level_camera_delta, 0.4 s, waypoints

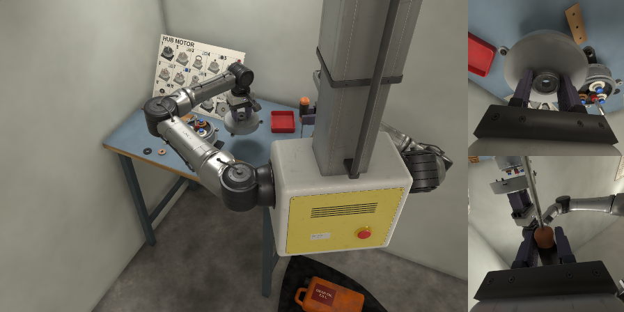R 212 915 1141, -99 0 -10, 10 0 -99, 31. L -12 951 1208, -1 100 0, -92 -1 -38, 44. Base. Camera 1922, -3 69 72, 100 4 0

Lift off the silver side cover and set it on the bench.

R500498500500500500494 L553573496500500500490 B500500500
